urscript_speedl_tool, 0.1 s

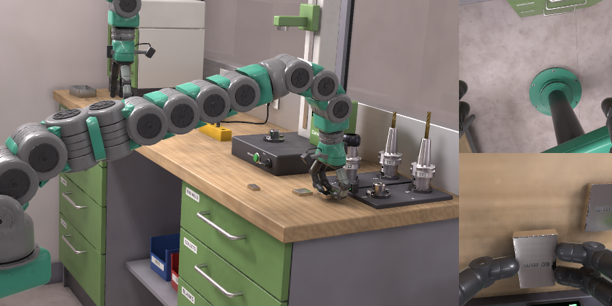R 286 550 1843, 10 99 13, -50 -7 87, 29, tips 0 -23 129, 12 24 130, -12 23 130. L -257 346 1941, 0 100 0, 30 0 -95, 126, tips 0 75 145, 12 -74 147, -12 -74 147. Camera 1460, 1 24 97, 100 -5 0

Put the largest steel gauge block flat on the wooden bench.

speedl(in_tool([0.000, 0.000, 0.000, 0.00, 0.00, 0.00]), a=5) # right
rq_move(225) # right
set_thumb([0.000, 0.000, 0.000]) # right
set_index([0.000, 0.000, 0.000]) # right
set_middle([0.000, 0.000, 0.000]) # right
speedl(in_tool([0.000, 0.000, 0.000, 0.00, 0.00, 0.00]), a=5) # left
rq_move(0) # left
set_thumb([0.000, 0.000, 0.000]) # left
set_index([0.000, 0.000, 0.000]) # left
set_middle([0.000, 0.000, 0.000]) # left
